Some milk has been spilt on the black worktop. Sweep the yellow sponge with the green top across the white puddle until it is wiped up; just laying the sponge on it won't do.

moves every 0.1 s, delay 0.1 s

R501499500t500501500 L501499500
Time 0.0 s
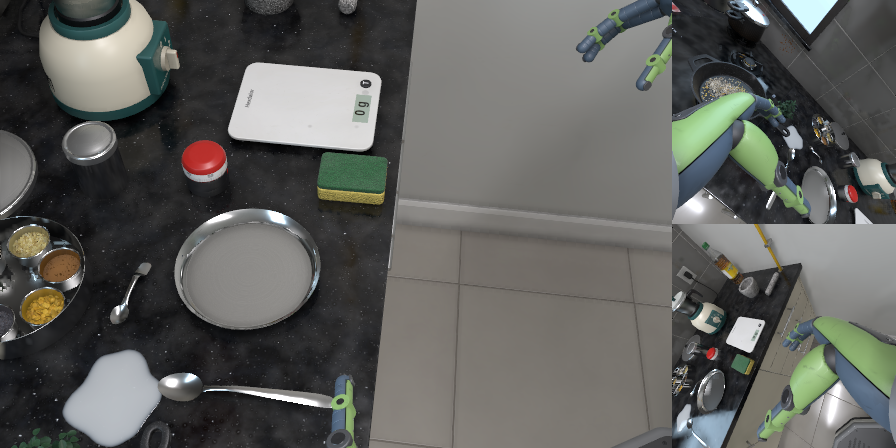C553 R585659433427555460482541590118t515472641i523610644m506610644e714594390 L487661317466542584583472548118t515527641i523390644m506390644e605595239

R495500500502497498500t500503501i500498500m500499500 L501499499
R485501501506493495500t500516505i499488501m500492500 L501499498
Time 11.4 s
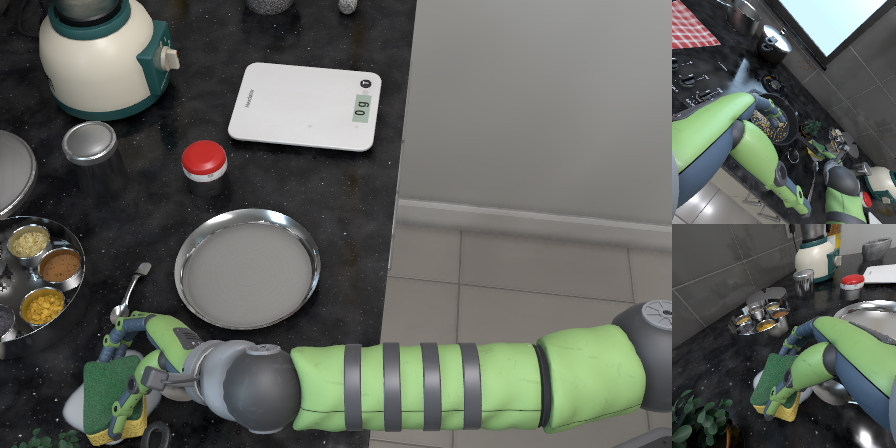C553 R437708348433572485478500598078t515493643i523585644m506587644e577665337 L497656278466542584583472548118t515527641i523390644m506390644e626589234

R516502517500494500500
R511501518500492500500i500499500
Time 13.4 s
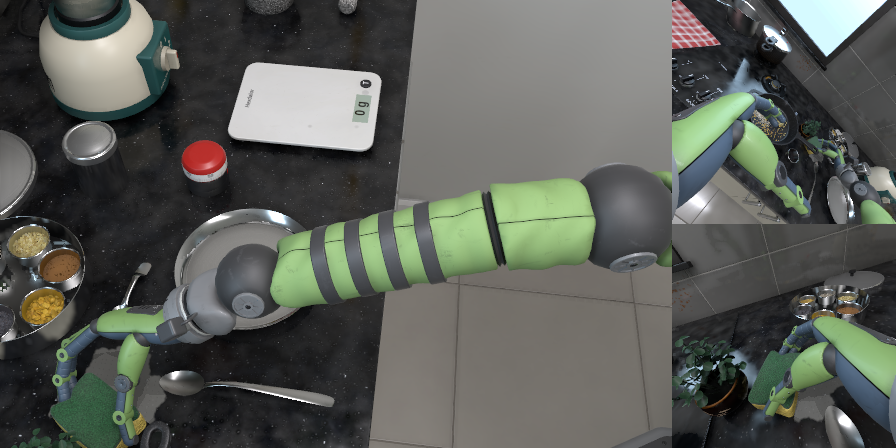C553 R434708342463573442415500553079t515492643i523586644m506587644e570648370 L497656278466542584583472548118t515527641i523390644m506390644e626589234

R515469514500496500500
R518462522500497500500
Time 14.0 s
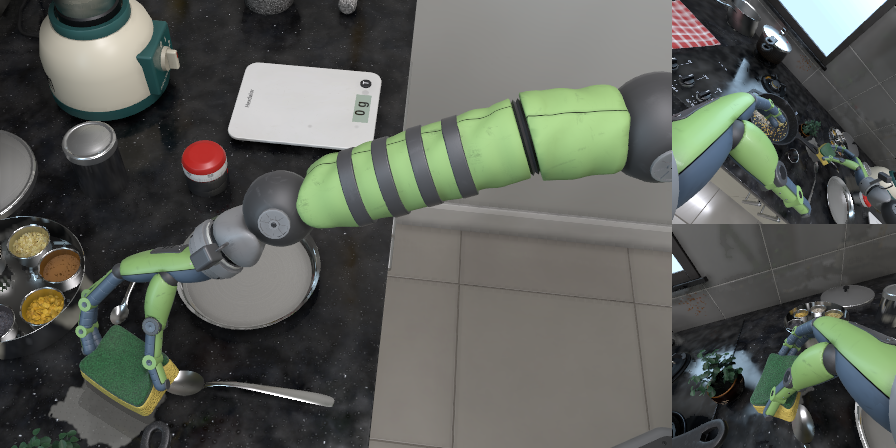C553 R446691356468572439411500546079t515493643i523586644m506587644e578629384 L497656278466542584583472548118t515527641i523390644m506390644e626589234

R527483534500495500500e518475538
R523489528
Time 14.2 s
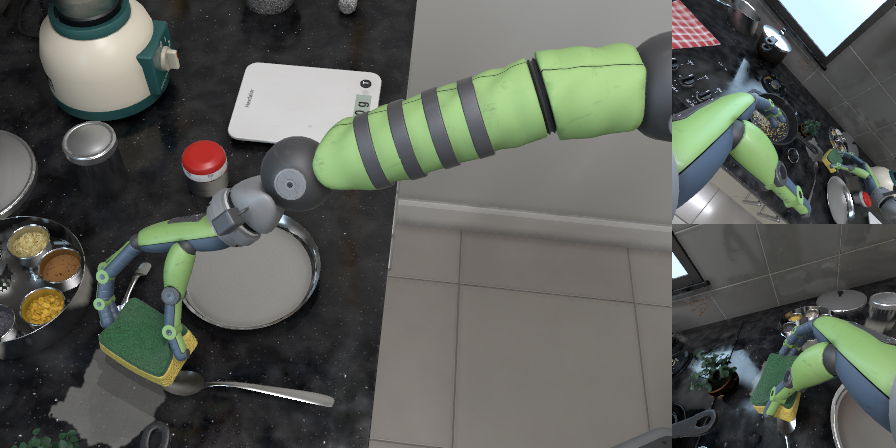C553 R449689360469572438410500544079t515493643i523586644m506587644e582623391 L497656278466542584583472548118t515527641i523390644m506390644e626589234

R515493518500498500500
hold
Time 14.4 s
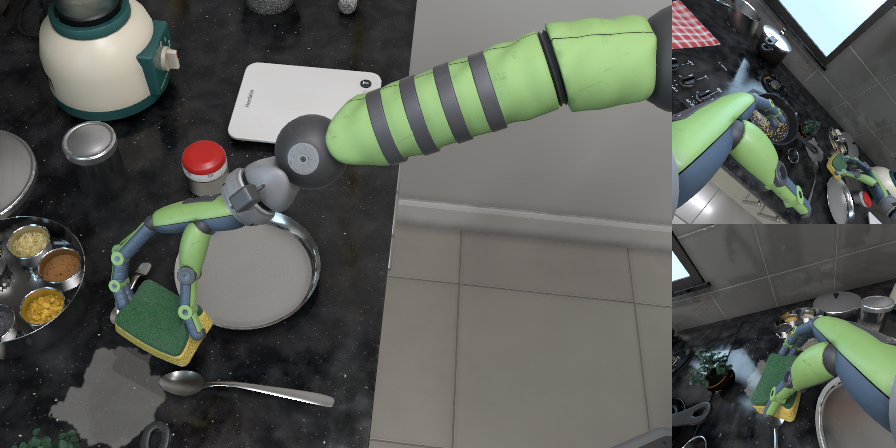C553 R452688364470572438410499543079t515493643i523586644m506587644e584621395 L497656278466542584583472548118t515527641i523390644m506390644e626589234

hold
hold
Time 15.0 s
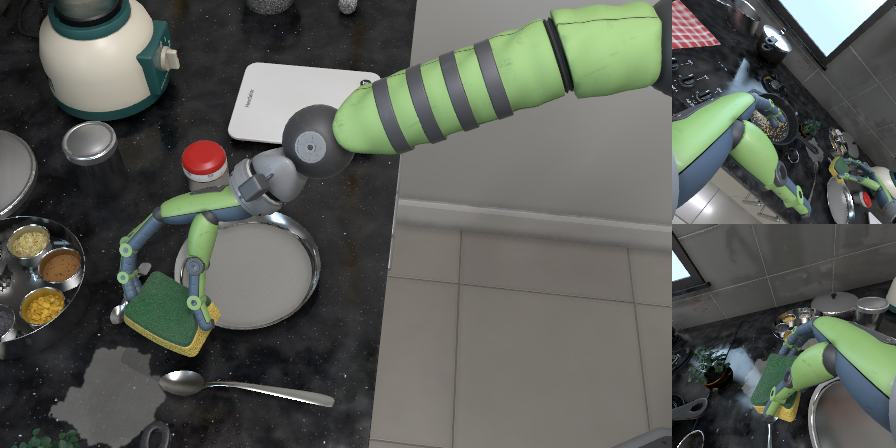C553 R454687367471573438409500542079t515493643i523586644m506587644e586619398 L497656278466542584583472548118t515527641i523390644m506390644e626589234

R530498538500496500500
R535498547500494500500
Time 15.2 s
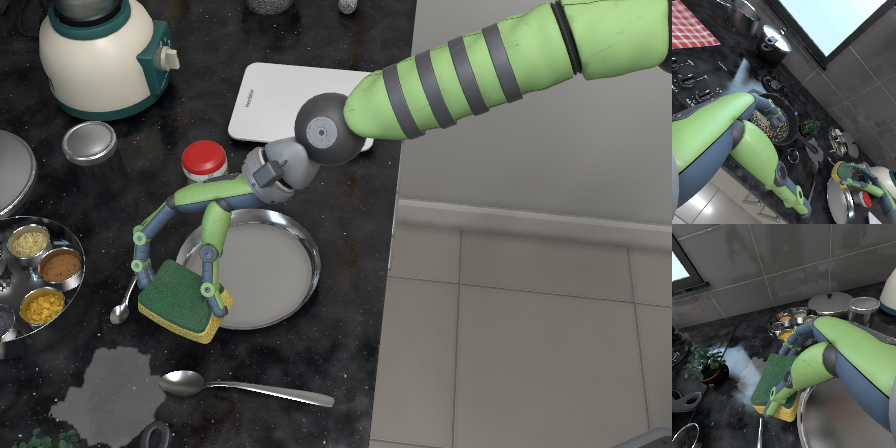C553 R459687373472573437409500541079t515493643i523586644m506587644e589617405 L497656278466542584583472548118t515527641i523390644m506390644e626589234

R540498552500493500500
R543498556500491500500
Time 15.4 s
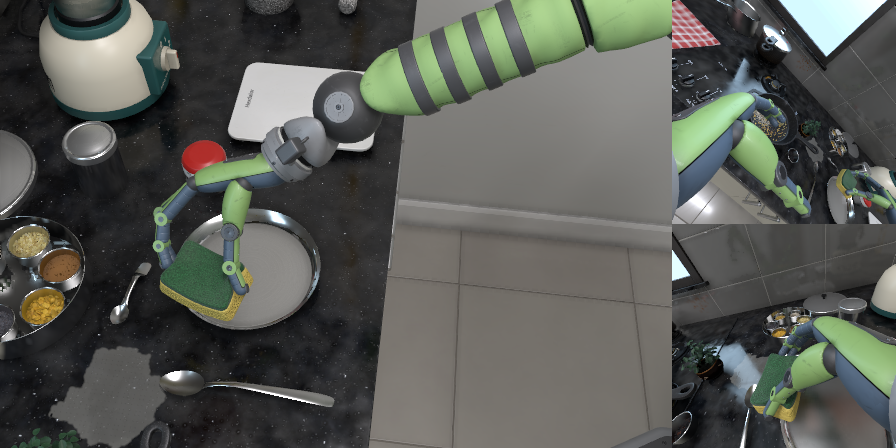C553 R466687383475573436407499536079t515493643i523586644m506587644e593615414 L497656278466542584583472548118t515527641i523390644m506390644e626589234

R544498557500490500500
R545498558500489499500
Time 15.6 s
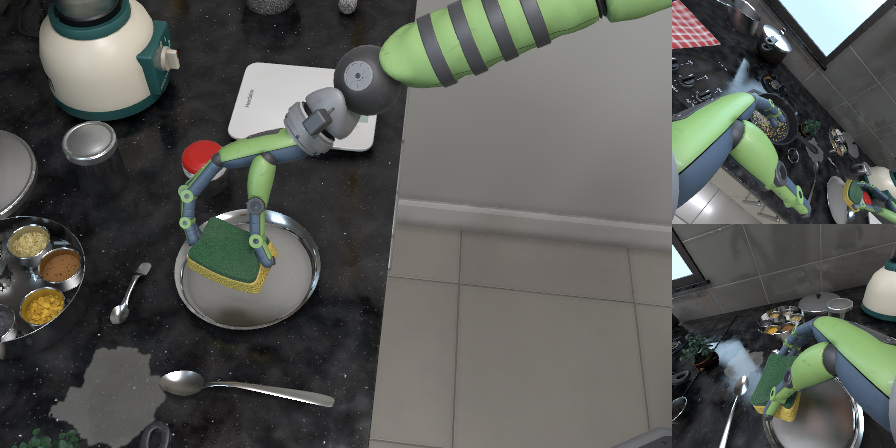C553 R472687390477573435405499532079t515493643i523586644m506587644e599615423 L497656278466542584583472548118t515527641i523390644m506390644e626589234

R545499558499489499500
R545501557499489500500
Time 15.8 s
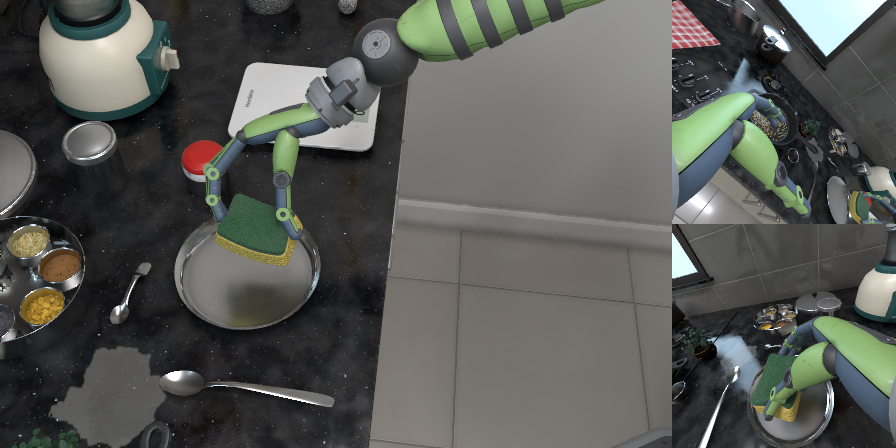C553 R479687399482573434404500527079t515493643i523586644m506587644e604614431 L497656278466542584583472548118t515527641i523390644m506390644e626589233

R544505557500490500500
R544511556500490500500
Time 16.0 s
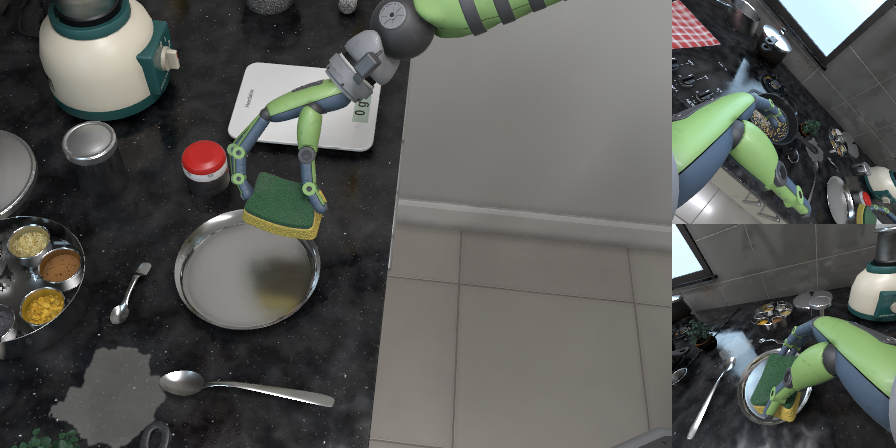C553 R487688409485573433402500521079t515493643i523586644m506587644e609615437 L497656278466542584583472548118t515527641i523390644m506390644e626589233

R542517554500491500500
R539527550500493500500
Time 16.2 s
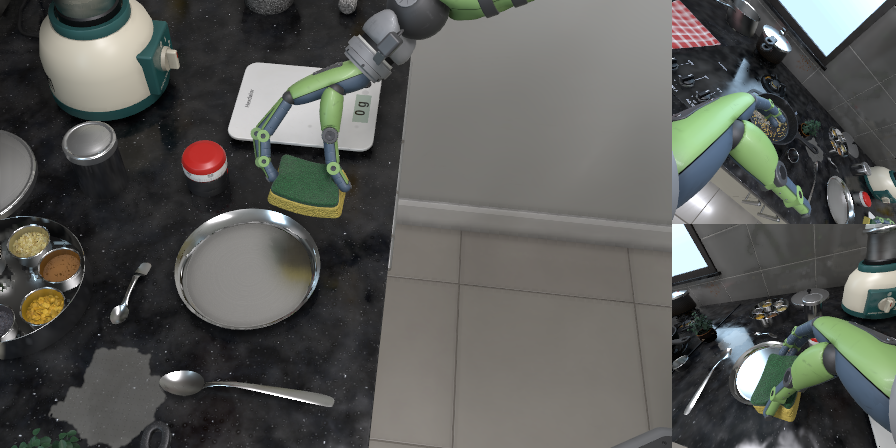C553 R494690418489573432401499516079t515493643i523586644m506587644e614616442 L497656278466542584583472548118t515527641i523390644m506390644e626589233

R534534543500495500500e511514524
R527537533
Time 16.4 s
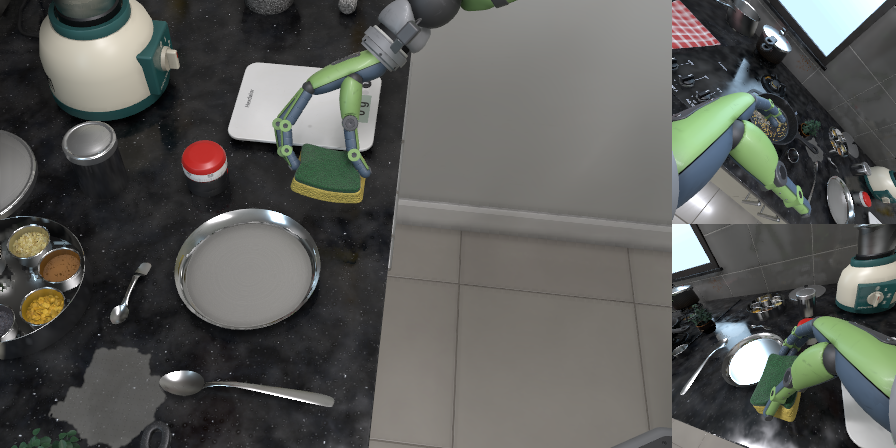C553 R501697427491573432401499512079t515493643i523586644m506587644e616618447 L497656278466542584583472548118t515527641i523390644m506390644e626589234

R521535525
R513530516
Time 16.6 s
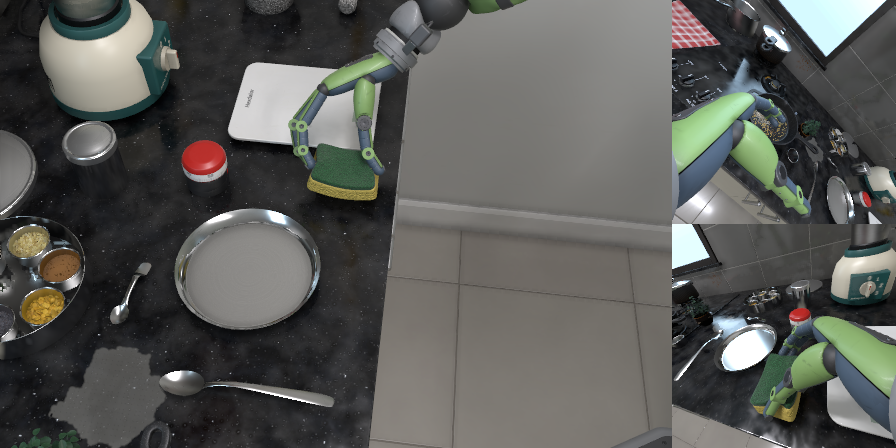C553 R504702430491573432401499512079t515493643i523586644m506587644e617620450 L497656278466542584583472548118t515527641i523390644m506390644e626589234

R508524509
R504515503
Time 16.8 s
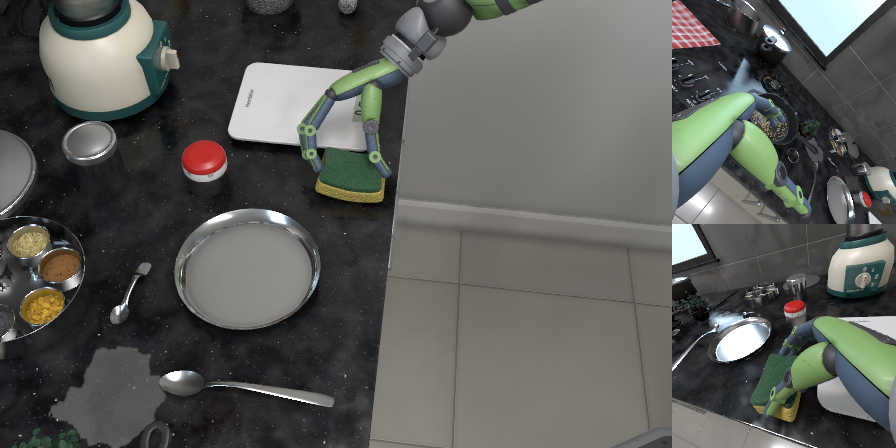C553 R505706432492573432401499512079t515493643i523586644m506587644e617623452 L497656278466542584583472548118t515527641i523390644m506390644e626589234

R502507501500500499500
hold
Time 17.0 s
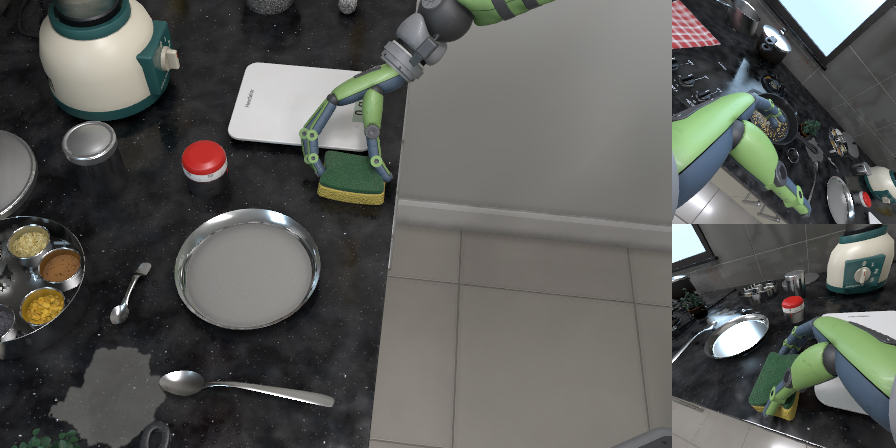C553 R506708433492573432401500512079t515492643i523586644m506587644e617623452 L497656278466542584583472548118t515527641i523390644m506390644e626589234

hold
hold
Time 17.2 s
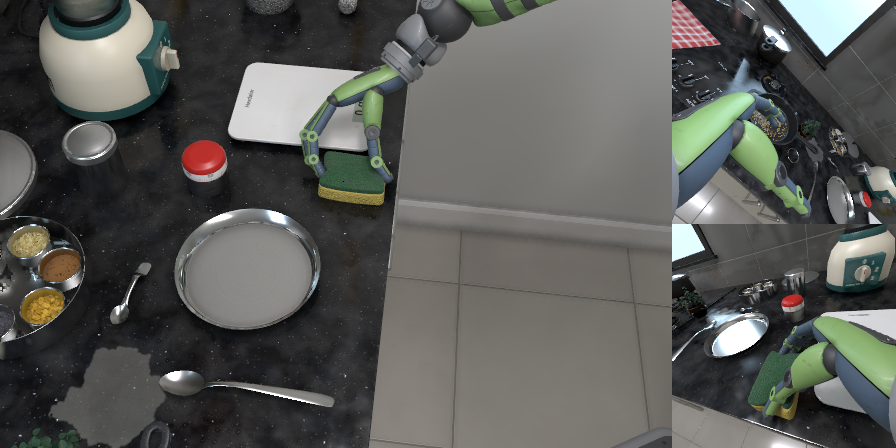C553 R506708433492573432401500511079t515492643i523586644m506587644e617623452 L497656278466542584583472548118t515527641i523390644m506390644e626589234

hold
Rt500500501i500501500m500499500
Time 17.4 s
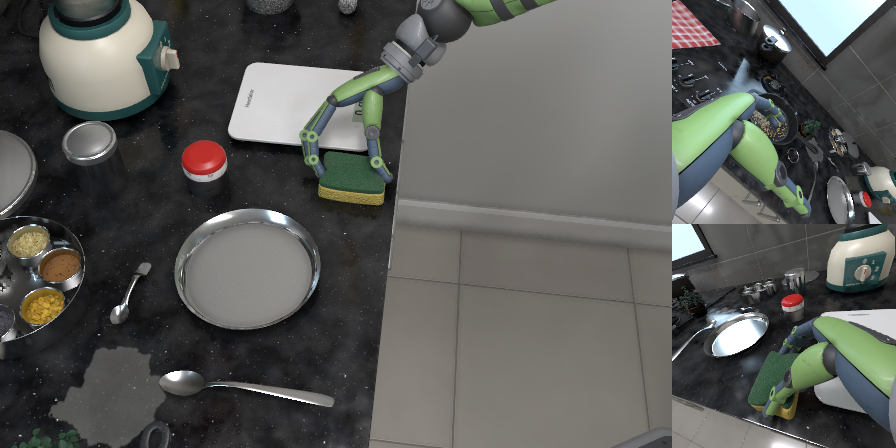C553 R506708433492573432401500511079t516492643i523586644m506587644e617623452 L497656278466542584583472548118t515527641i523390644m506390644e626589234

Rt499493501i500507500m500507500
Rt499488500i500515500m500514500
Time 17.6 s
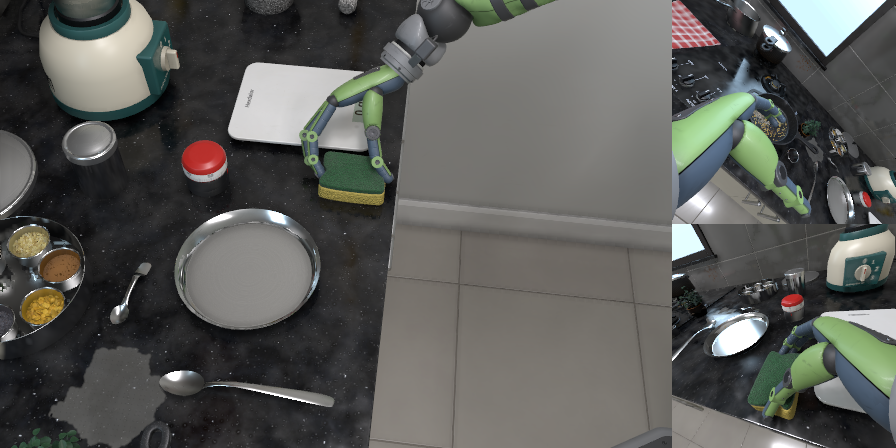C553 R506708433492573432401500511085t516489644i523589644m506590644e617623452 L497656278466542584583472548118t515527641i523390644m506390644e626589234

Rt499488499i500515500m500514500
Rt500489497m500510499
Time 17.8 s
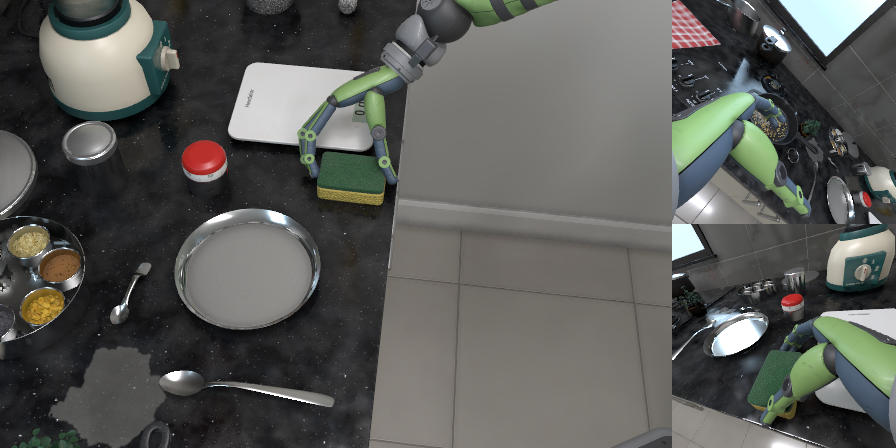C553 R506708433492573432401500512108t515480643i524602644m506602644e617623452 L497656278466542584583472548118t515527641i523390644m506390644e626589234

Rt500495498m500504500
Rt501500500m500501500
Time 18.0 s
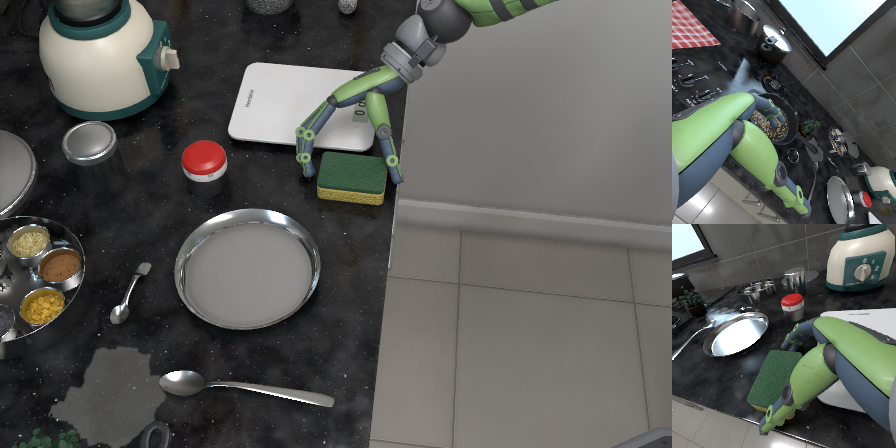C553 R506708433492573432401500512113t515476642i524604644m506604644e617623452 L497656278466542584583472548118t515527641i523390644m506390644e626589234

Rt500502501
hold
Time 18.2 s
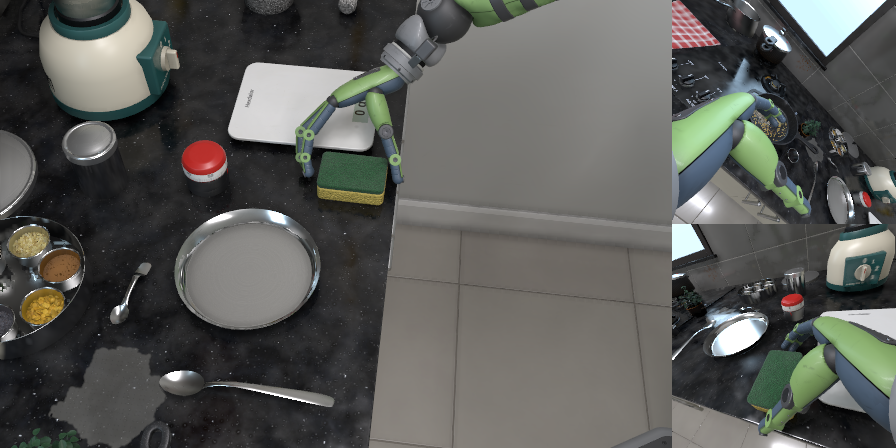C553 R506708433492573432401500512112t515477643i524604644m506604644e617623452 L497656278466542584583472548118t515527641i523390644m506390644e626589234

hold
R501495502
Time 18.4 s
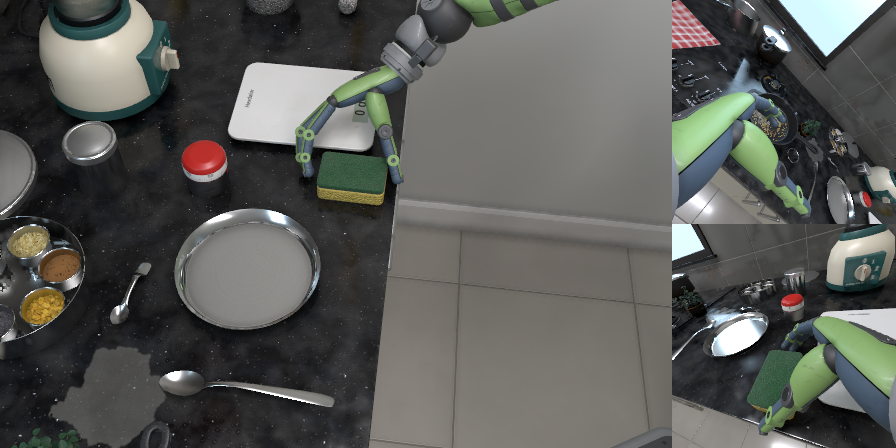C553 R506708433492573432401500512112t515478643i524604644m506604644e617623452 L497656278466542584583472548118t515527641i523390644m506390644e626589234

R502487508
R503477514t500494498i500506500m500506500
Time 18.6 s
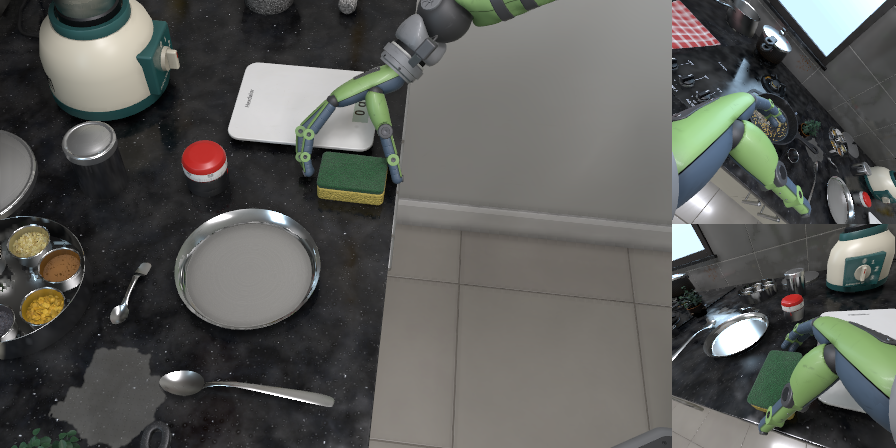C553 R506707433492573432401500512111t515478643i524604644m506604644e617623452 L497656278466542584583472548118t515527641i523390644m506390644e626589234

R504467520
R504457525
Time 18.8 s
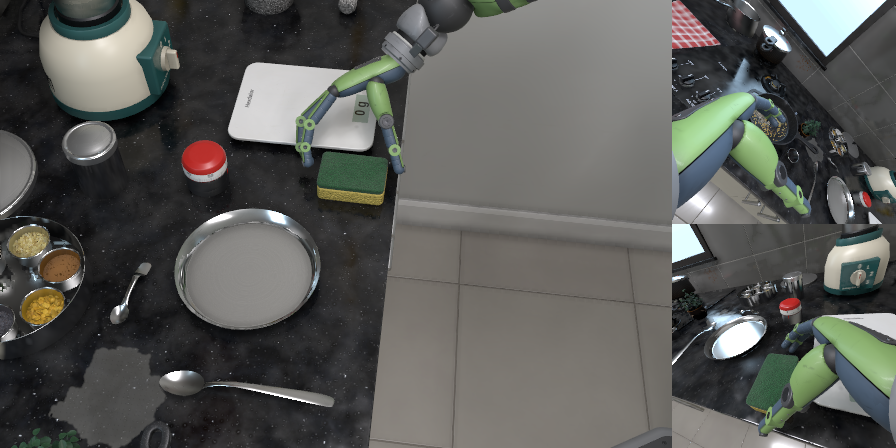C553 R506701437492573432401500512118t515473641i524610644m506610644e618621451 L497656278466542584583472548118t515527641i523390644m506390644e626589234

R504449529
R504446529
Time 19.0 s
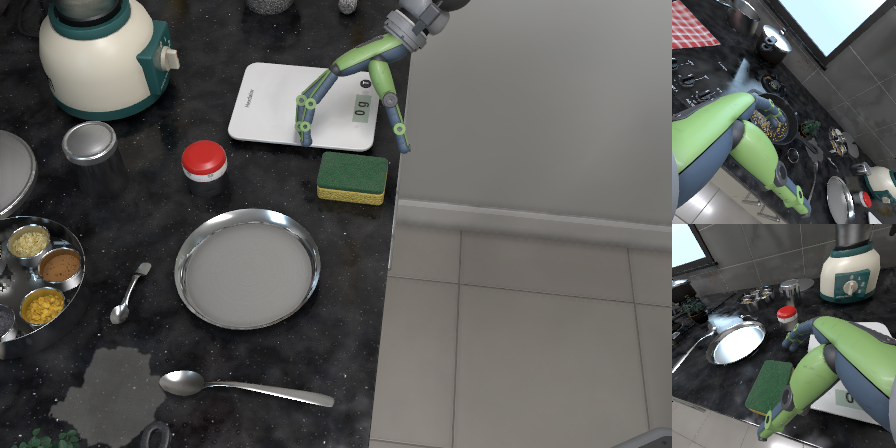C553 R507695441492573432401500512118t515472641i524610644m506610644e620619450 L497656278466542584583472548118t515527641i523390644m506390644e626589234

R504448527
R504454523
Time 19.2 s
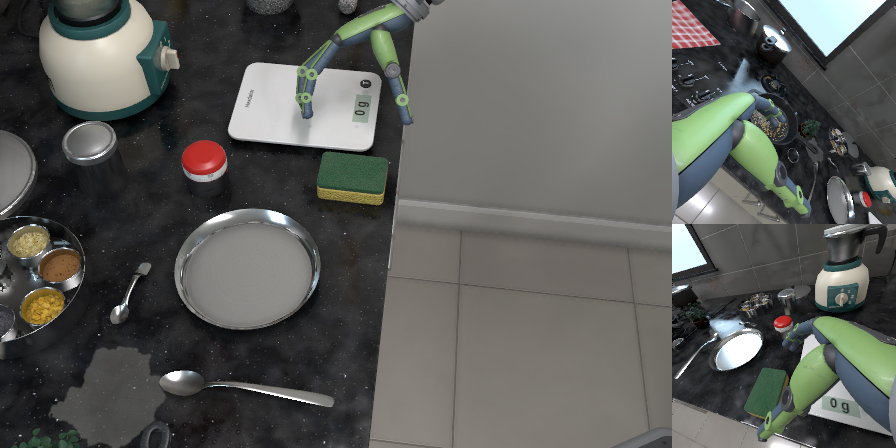C553 R507684447492573432401500512118t515472641i524610644m506610644e621617449 L497656278466542584583472548118t515527641i523390644m506390644e626589234

R504462519
R503472513
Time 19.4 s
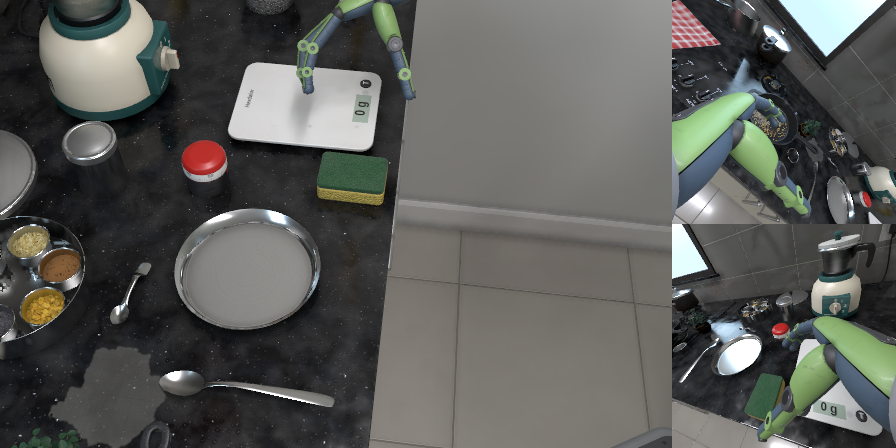C553 R508680449492573432401500512118t515472641i524610644m506610644e621616449 L497656278466542584583472548118t515527641i523390644m506390644e626589234

R502484507
hold
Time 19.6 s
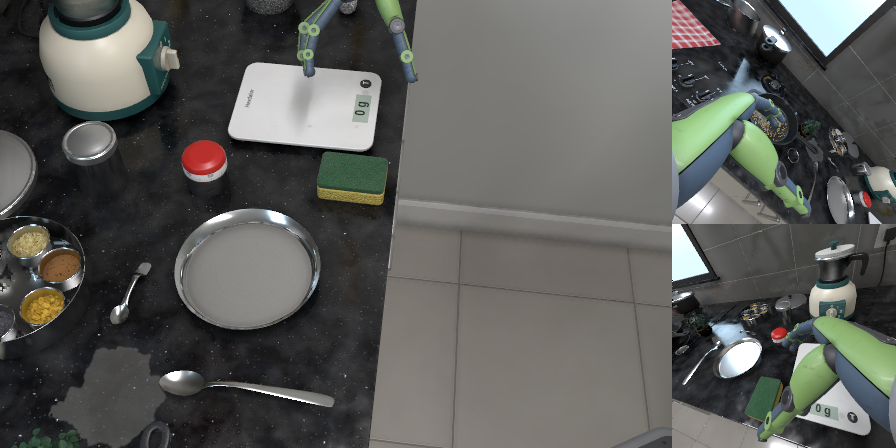C553 R508676451492573432401500512118t515472641i524610644m506610644e621616449 L497656278466542584583472548118t515527641i523390644m506390644e626589234

hold
hold
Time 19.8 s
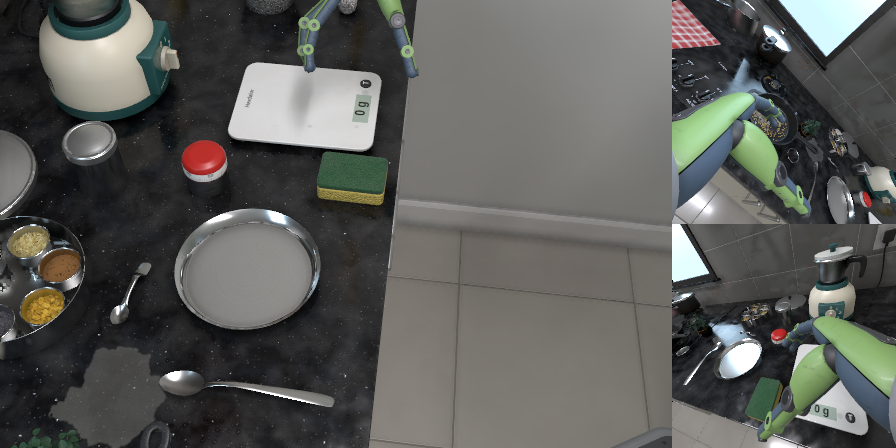C553 R508676451492573432401500512118t515472641i524610644m506610644e621616449 L497656278466542584583472548118t515527641i523390644m506390644e626589234

hold
hold
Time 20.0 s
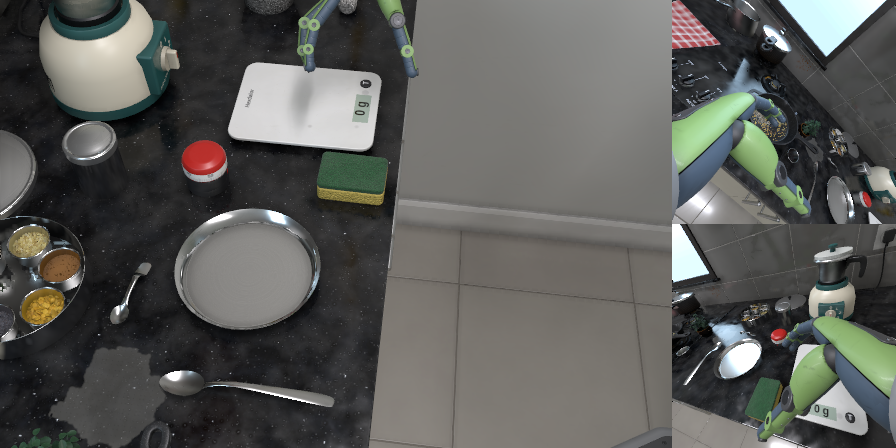C553 R508676451492573432401500512118t515472641i524610644m506610644e621616449 L497656278466542584583472548118t515527641i523390644m506390644e626589234

R501499499
R500499498
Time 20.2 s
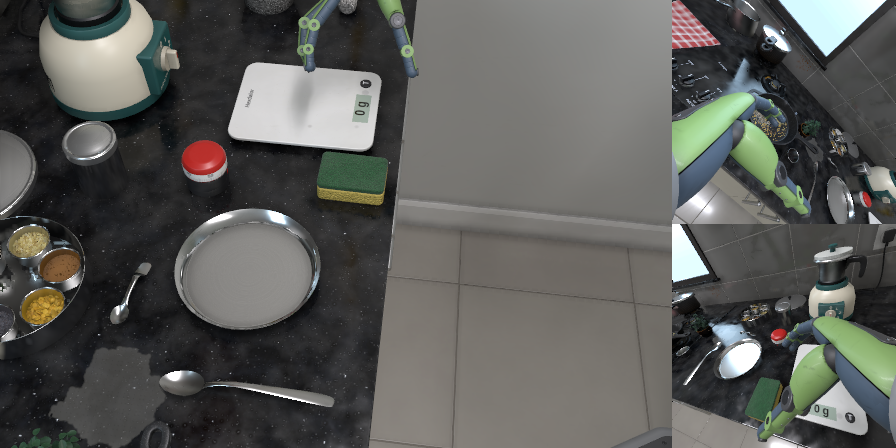C553 R508676451492573432401500512118t515472641i524610644m506610644e621616449 L497656278466542584583472548118t515527641i523390644m506390644e626589234

hold
hold
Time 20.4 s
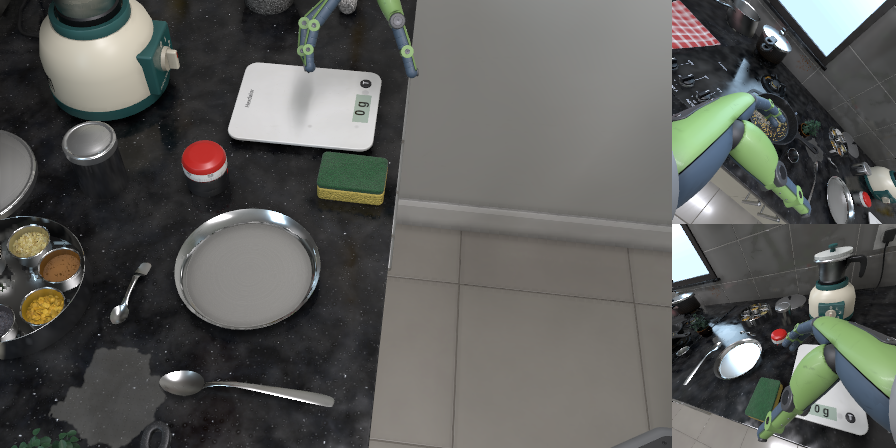C553 R508676451492573432401500512118t515472641i524610644m506610644e621616448 L497656278466542584583472548118t515527641i523390644m506390644e626589234

hold
hold
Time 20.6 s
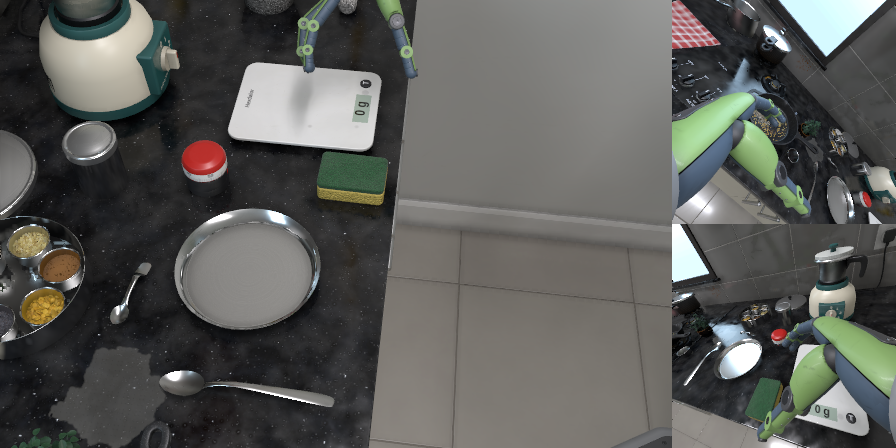C553 R508676451492573432401500512118t515472641i524610644m506610644e621616448 L497656278466542584583472548118t515527641i523390644m506390644e626589234

hold
hold
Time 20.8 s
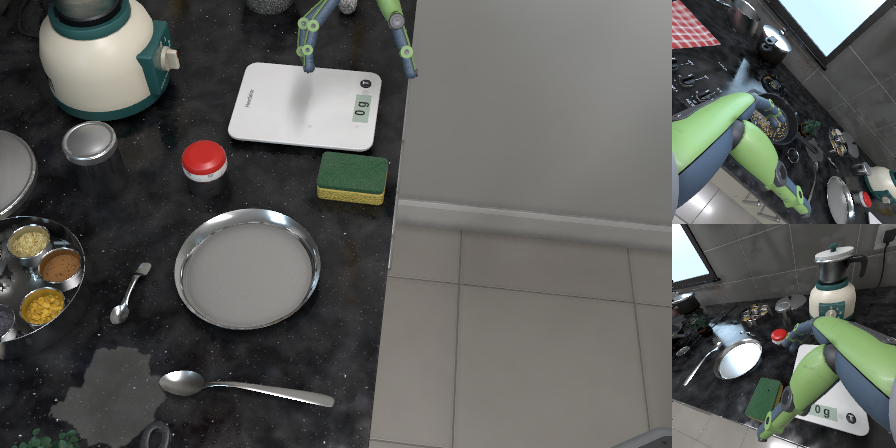C553 R508676451492573432401500512118t515472641i524610644m506610644e621616448 L497656278466542584583472548118t515527641i523390644m506390644e626589234

hold
hold
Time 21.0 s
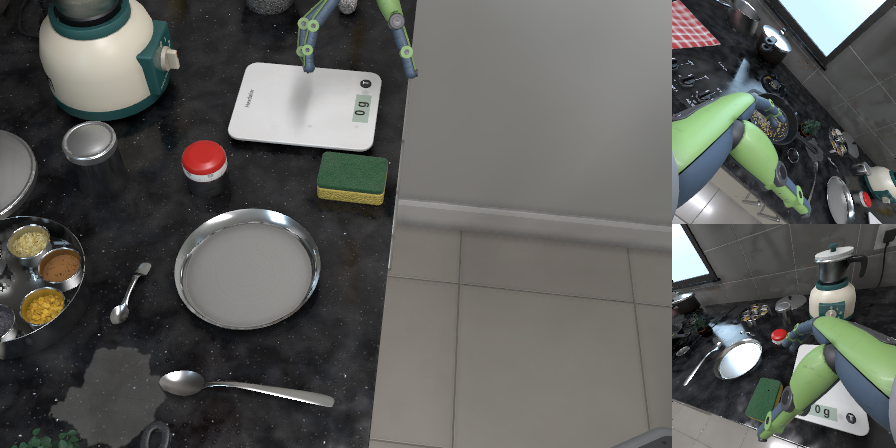C553 R508676451492573432401500512118t515472641i524610644m506610644e621616448 L497656278466542584583472548118t515527641i523390644m506390644e626589234

hold
hold
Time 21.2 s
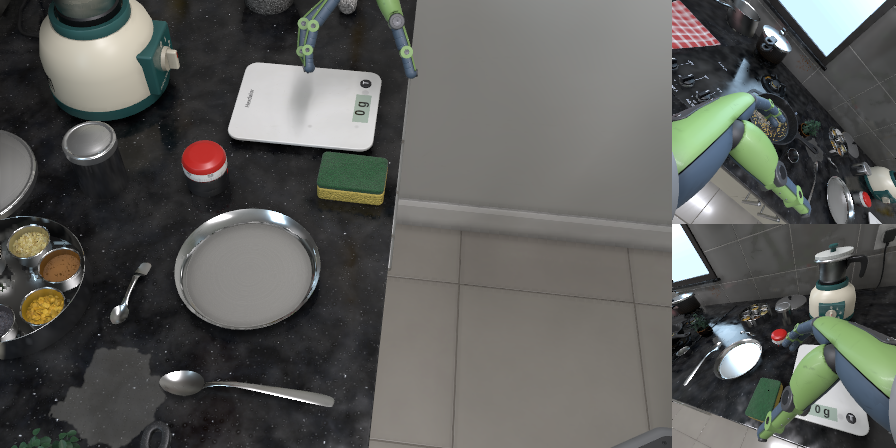C553 R508676451492573432401500512118t515472641i524610644m506610644e621616448 L497656278466542584583472548118t515527641i523390644m506390644e626589234

hold
hold
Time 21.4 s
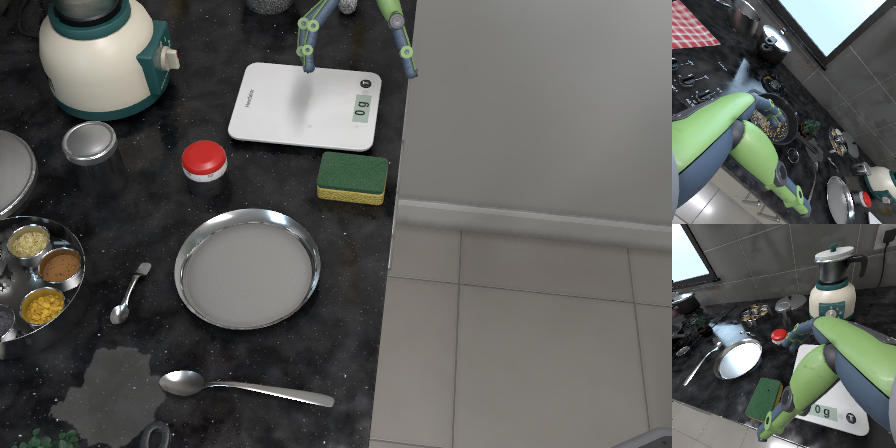C553 R508676451492573432401500512118t515472641i524610644m506610644e621616448 L497656278466542584583472548118t515527641i523390644m506390644e626589234

hold
hold
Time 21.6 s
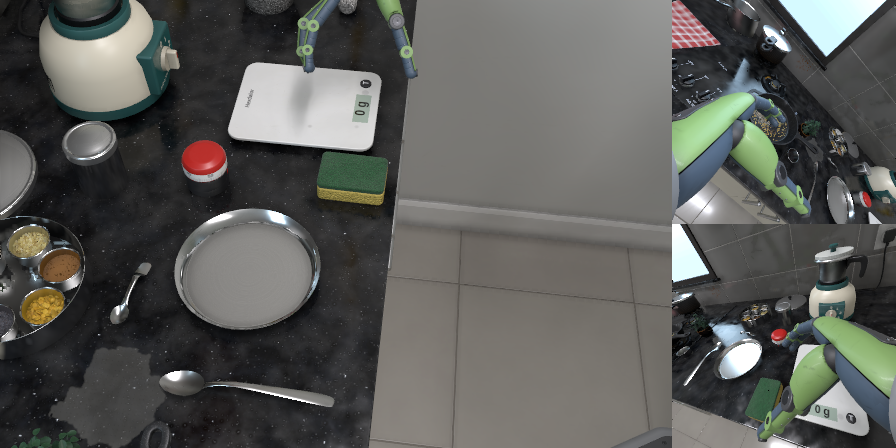C553 R508676451492573432401500512118t515472641i524610644m506610644e621616448 L497656278466542584583472548118t515527641i523390644m506390644e626589234

hold
hold
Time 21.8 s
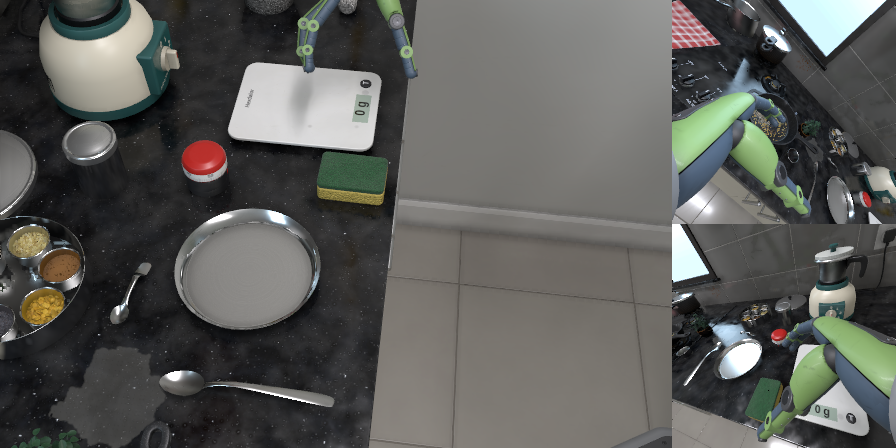C553 R508676451492573432401500512118t515472641i524610644m506610644e621616448 L497656278466542584583472548118t515527641i523390644m506390644e626589234

done
